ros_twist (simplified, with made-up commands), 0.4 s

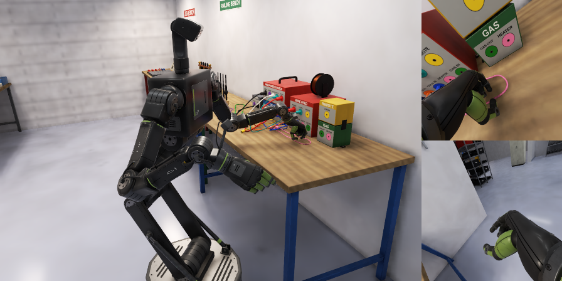R 458 -356 1021, 42 67 -61, 84 -55 -1, 19, tips 14 23 124, 15 71 125, 6 44 74, -10 40 66, -22 39 59. L 460 565 817, 7 -7 -100, -72 -69 0, 8, tips 18 -30 106, 18 -64 108, 6 -43 75, -10 -40 66, -21 -40 59. Base. Camera 623 -1182 1457, -36 87 -34, 93 36 -5

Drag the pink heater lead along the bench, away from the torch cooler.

right_twist: {linear: {x: 0.000, y: 0.000, z: 0.000}, angular: {x: 0.00, y: 0.00, z: 0.00}}
right_gripper: {position: 0.019}
right_thumb: {thumb_x: 0.000, thumb_y: 0.000, thumb_z: 0.000}
right_index: {index_x: 0.000, index_y: 0.000, index_z: 0.000}
right_middle: {middle_x: 0.000, middle_y: 0.000, middle_z: 0.000}
right_ring: {ring_x: 0.000, ring_y: 0.000, ring_z: 0.000}
right_little: {little_x: 0.000, little_y: 0.000, little_z: 0.000}
left_twist: {linear: {x: 0.008, y: -0.004, z: -0.023}, angular: {x: 0.00, y: 0.00, z: 0.00}}
left_gripper: {position: 0.008}
left_thumb: {thumb_x: 0.000, thumb_y: 0.000, thumb_z: 0.000}
left_index: {index_x: 0.000, index_y: 0.000, index_z: 0.000}
left_middle: {middle_x: 0.000, middle_y: 0.000, middle_z: 0.000}
left_ring: {ring_x: 0.000, ring_y: 0.000, ring_z: 0.000}
left_little: {little_x: 0.000, little_y: 0.000, little_z: 0.000}
cmd_vel: {linear: {x: 0.000, y: 0.000}, angular: {z: 0.000}}
